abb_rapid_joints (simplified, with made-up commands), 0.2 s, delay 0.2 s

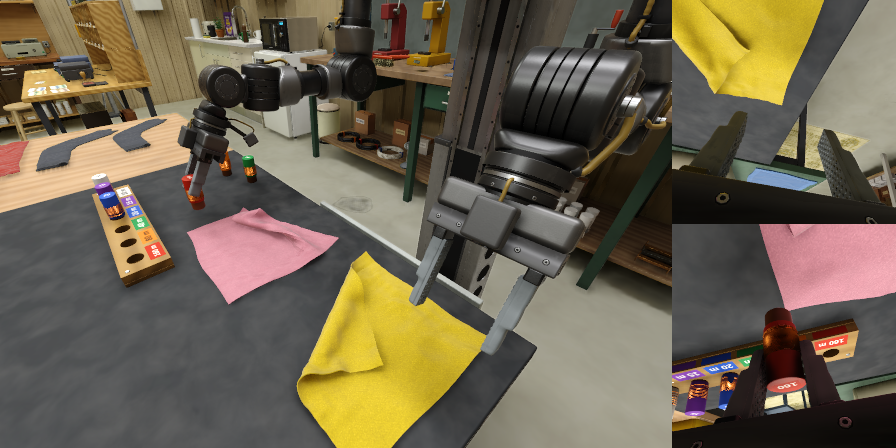R joints 3 -3 0 96 3 -69 -5, 540 -245 898, 51 2 -86, -2 100 1, 29. L joints -11 0 5 120 2 -80 0, 432 299 946, 49 5 -87, -11 99 0, 66. Torso joints 945. Base. Camera 635 387 1189, -48 -66 -57, -80 60 -2
T_ROB_R: MoveAbsJ [3.3,-2.7,0.2,96.5,3.3,-68.7,-5.2], v10, fine, tool0;
T_ROB_R: g_MoveTo 29.4;
T_ROB_L: MoveAbsJ [-11.0,-0.4,4.7,120.5,2.1,-79.7,-0.3], v10, fine, tool0;
T_ROB_L: g_MoveTo 65.8;
Set_torso [945.0];
Set_base [0.0,0.0,0.0];

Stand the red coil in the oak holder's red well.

T_ROB_R: MoveAbsJ [18.2,-4.0,-3.5,76.6,2.8,-64.3,-5.8], v400, fine, tool0;
T_ROB_R: g_MoveTo 25.5;
T_ROB_L: MoveAbsJ [-11.0,-0.2,4.5,120.5,2.2,-79.7,-0.2], v10, fine, tool0;
